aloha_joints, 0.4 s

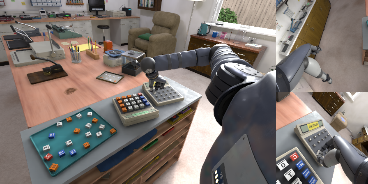R joints 99 103 -114 114 56 -104 134, 272 -601 77, 0 0 -100, -53 -85 0, 7, tips 16 31 124, 16 62 125, 7 45 63, -10 43 56, -22 42 51. L joints 88 51 -61 120 68 -98 61, 503 197 294, 0 0 -100, -100 0 0, 96, tips 15 12 123, 21 -106 124, 4 -106 125, -13 -107 122, -28 -104 102. Torso joints 617. Base. Camera 255 123 534, 13 -83 -55, -98 -19 6
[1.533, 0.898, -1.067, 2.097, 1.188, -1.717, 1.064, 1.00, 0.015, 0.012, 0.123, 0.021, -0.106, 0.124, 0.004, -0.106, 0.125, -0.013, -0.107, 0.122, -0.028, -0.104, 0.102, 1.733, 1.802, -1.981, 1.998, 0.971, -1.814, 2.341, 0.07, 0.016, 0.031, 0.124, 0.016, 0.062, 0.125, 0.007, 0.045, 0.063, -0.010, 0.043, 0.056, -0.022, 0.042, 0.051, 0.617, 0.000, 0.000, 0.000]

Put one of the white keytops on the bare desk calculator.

[1.535, 0.898, -1.066, 2.096, 1.190, -1.719, 1.063, 1.00, 0.015, 0.012, 0.123, 0.021, -0.106, 0.124, 0.004, -0.106, 0.125, -0.013, -0.107, 0.122, -0.028, -0.104, 0.102, 1.747, 1.850, -1.967, 1.867, 1.056, -1.880, 2.456, 0.00, 0.016, 0.044, 0.120, 0.018, 0.049, 0.121, 0.007, 0.045, 0.063, -0.011, 0.042, 0.056, -0.021, 0.042, 0.051, 0.616, 0.000, 0.000, 0.000]
